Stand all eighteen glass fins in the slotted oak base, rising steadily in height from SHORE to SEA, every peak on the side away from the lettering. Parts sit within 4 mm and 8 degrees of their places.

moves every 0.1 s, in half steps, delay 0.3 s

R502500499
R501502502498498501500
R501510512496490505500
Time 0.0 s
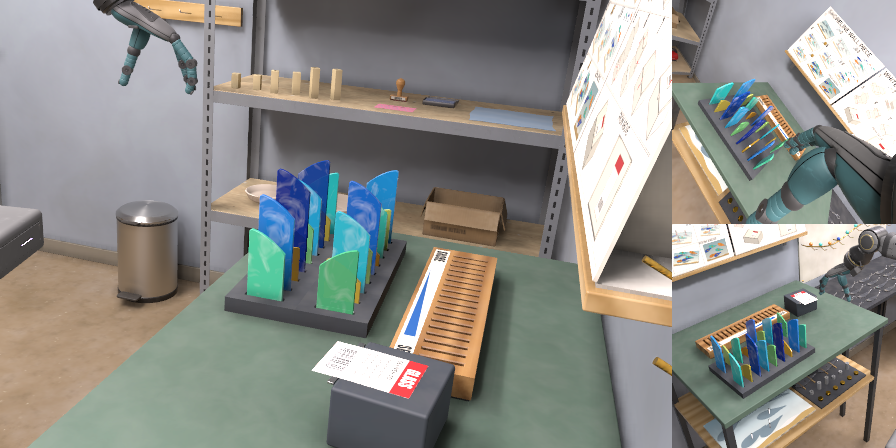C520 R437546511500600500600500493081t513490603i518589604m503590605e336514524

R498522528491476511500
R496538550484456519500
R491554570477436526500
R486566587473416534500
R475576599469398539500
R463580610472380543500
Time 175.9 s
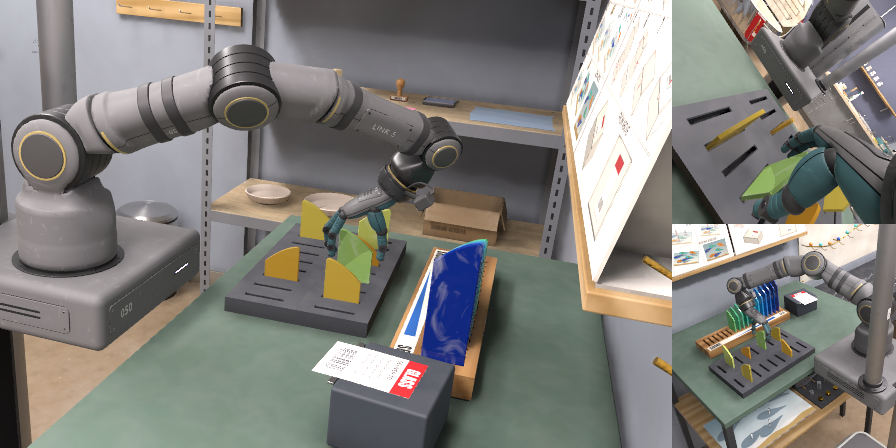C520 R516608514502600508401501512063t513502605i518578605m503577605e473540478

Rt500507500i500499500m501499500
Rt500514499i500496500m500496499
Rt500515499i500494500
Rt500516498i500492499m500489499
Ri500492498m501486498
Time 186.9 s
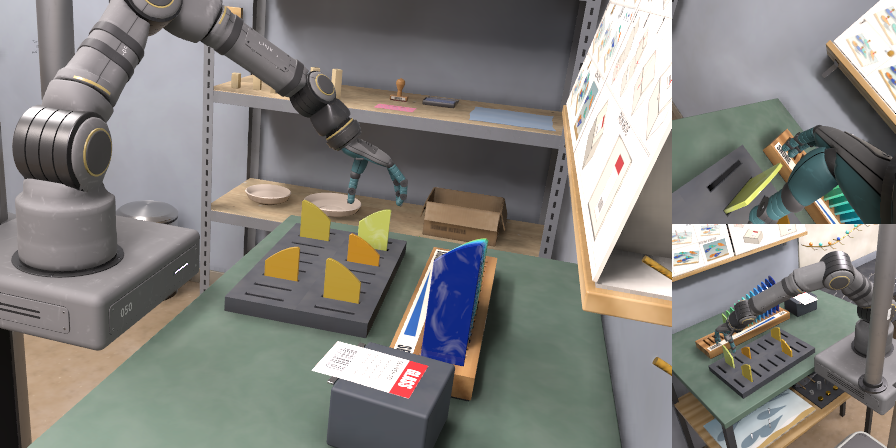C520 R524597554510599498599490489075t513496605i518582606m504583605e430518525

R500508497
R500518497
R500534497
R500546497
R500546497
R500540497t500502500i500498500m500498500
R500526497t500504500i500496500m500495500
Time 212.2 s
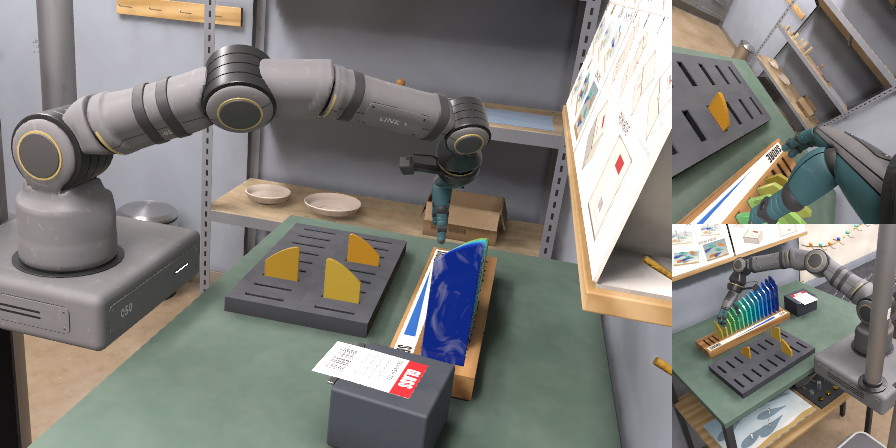C520 R548596518504600500505500600074t513496605i518582606m503582605e472540473

R444504474498444504500
R443502475498442504500
R441502473498442504500
R443502472500444503500
R443502469500444503500
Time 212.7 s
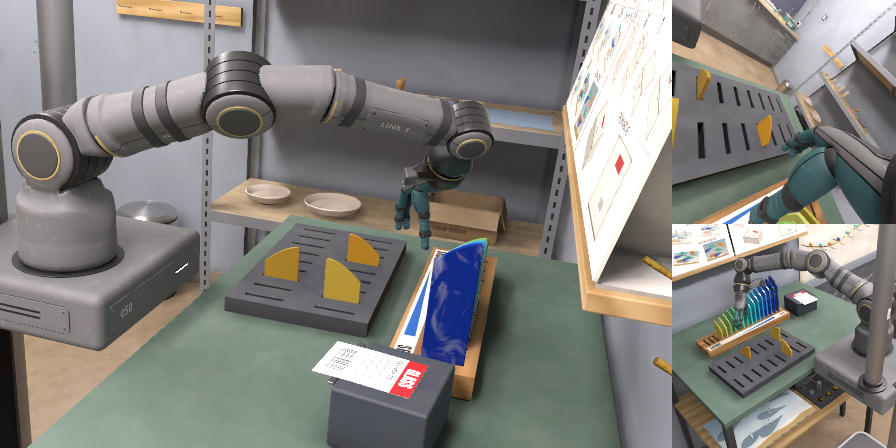C520 R537597513502600501466500594074t513496605i518582606m503582605e472541471

R446502470498444501500
R448502469498444501500
R452502468498444501500
R456502465498444501500
R460502465498444501500
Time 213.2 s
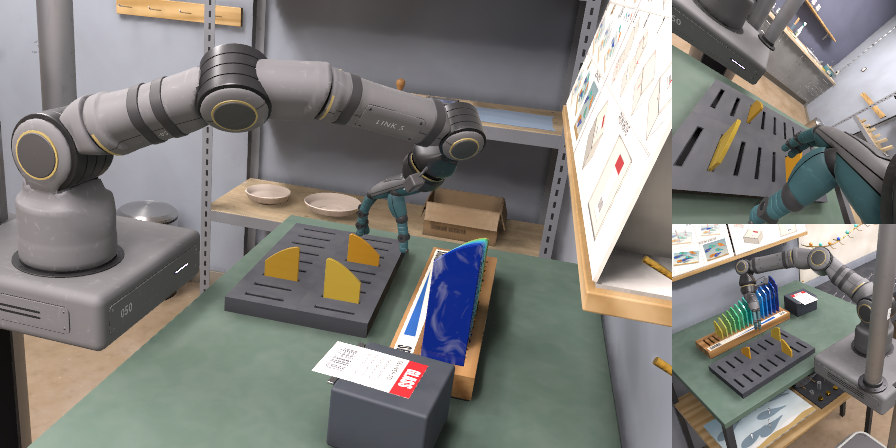C520 R524598506501600501426500567074t513496605i518582606m503582605e471539469

R463504465498446501500e492490489
R469508468498454501500
R476512473498464501500
R484514482500476500500
R492514489500486500500
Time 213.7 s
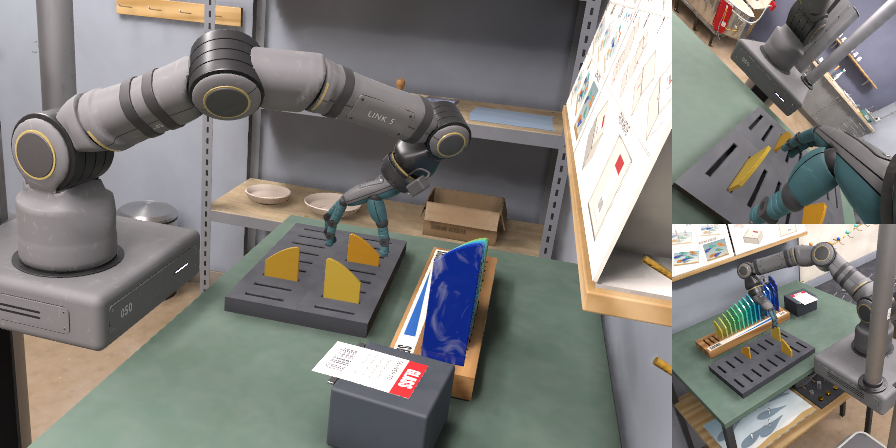C520 R514599499500600500405500530074t513496605i518582606m503582605e468535467

R497510495500492500500
hold
hold
hold
R499506498
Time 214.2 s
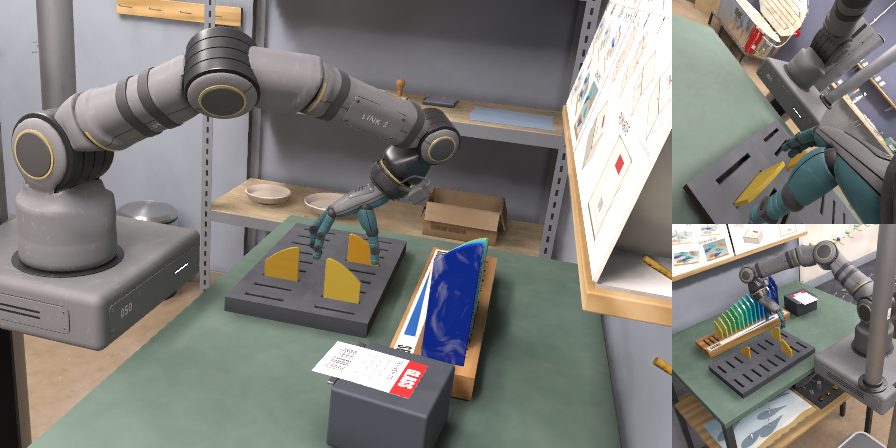C520 R511602495500600500401500512074t513496605i518582606m503582605e468534466

R500516500
R500534500501502502500
R500546500
R499546498
R499540498t500502500i500498500m500497500
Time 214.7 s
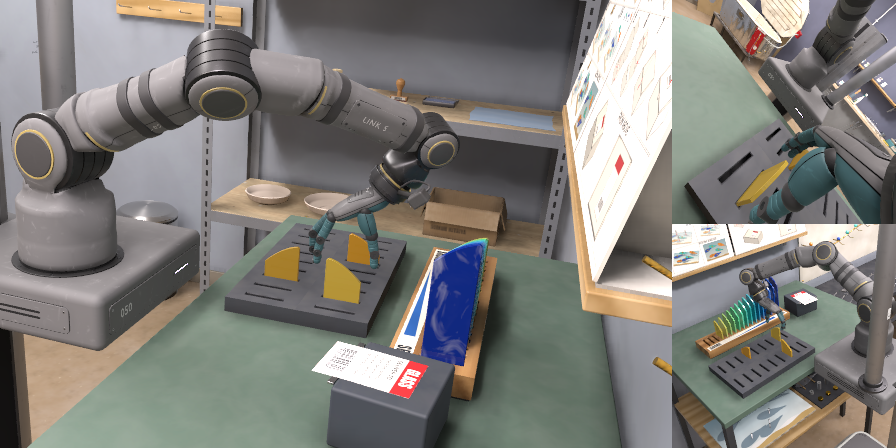C520 R511604495500600500401500511074t513496605i518582606m503582605e468535466

R500526497t500504500i500496500m500495500
R500514497m500495500
Rt500503500i500497500
Rt500501500i499500500m500499500
Rt500506500i500497500m500498500
